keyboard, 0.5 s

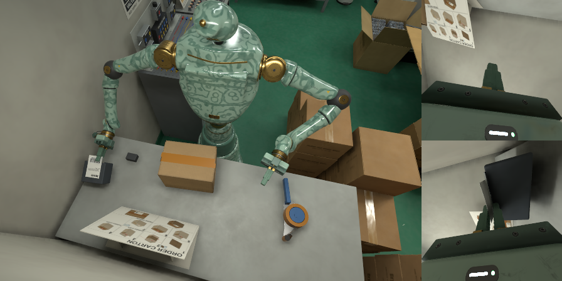R -607 1029 463, -18 18 -97, 4 98 18, 9. L 215 908 295, -55 15 -82, 83 0 -55, 0. Base. Camera 1148, -2 87 49, 100 2 0

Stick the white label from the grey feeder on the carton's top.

R> x9
